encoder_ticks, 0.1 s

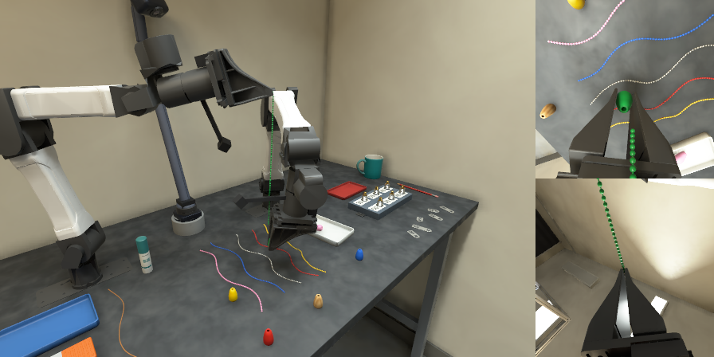R joints 51 -13 103 -11 93 2, 349 47 432, 65 73 21, -75 66 5, 3. L joints 30 22 90 69 82 86, 338 59 83, -8 -12 -99, -83 56 0, 19. Camera 786 -318 476, -72 60 -36, 64 76 -2
2629,1897,3215,1920,3105,2074,3,2391,2293,3067,2838,2975,3024,19

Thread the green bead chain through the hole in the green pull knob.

2629,1897,3215,1930,3105,2074,2,2398,2289,3077,2830,2976,3032,18
